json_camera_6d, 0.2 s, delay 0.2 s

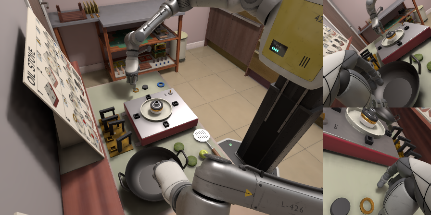R -144 -132 1071, -1 70 71, -7 71 -70, 42, tips 12 11 131, 16 91 133, 7 47 80, -11 44 71. L 21 218 553, -10 58 81, 42 76 -49, 26, tips 15 -30 134, 25 -71 135, 7 -72 135, -11 -43 71. Base. Camera 699, 1 -72 -69
{"right": {"position": [-0.144, -0.132, 1.071], "rotation": [0.997, 0.060, -0.044, -0.073, 0.709, -0.702], "gripper": 0.042, "thumb": [0.012, 0.011, 0.131], "index": [0.016, 0.091, 0.133], "middle": [0.007, 0.047, 0.080], "ring": [-0.011, 0.044, 0.071]}, "left": {"position": [0.021, 0.218, 0.553], "rotation": [0.902, -0.295, 0.316, 0.422, 0.762, -0.491], "gripper": 0.026, "thumb": [0.015, -0.030, 0.134], "index": [0.025, -0.071, 0.135], "middle": [0.007, -0.072, 0.135], "ring": [-0.011, -0.043, 0.071]}, "base": [0.000, 0.000, 0.000]}

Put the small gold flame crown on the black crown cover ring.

{"right": {"position": [-0.145, -0.100, 1.101], "rotation": [0.997, 0.062, -0.053, -0.081, 0.708, -0.701], "gripper": 0.032, "thumb": [0.014, 0.018, 0.123], "index": [0.016, 0.083, 0.124], "middle": [0.007, 0.047, 0.080], "ring": [-0.011, 0.044, 0.071]}, "left": {"position": [0.021, 0.218, 0.553], "rotation": [0.902, -0.295, 0.316, 0.422, 0.762, -0.491], "gripper": 0.026, "thumb": [0.015, -0.029, 0.133], "index": [0.025, -0.071, 0.135], "middle": [0.007, -0.072, 0.135], "ring": [-0.011, -0.043, 0.071]}, "base": [0.000, 0.000, 0.000]}
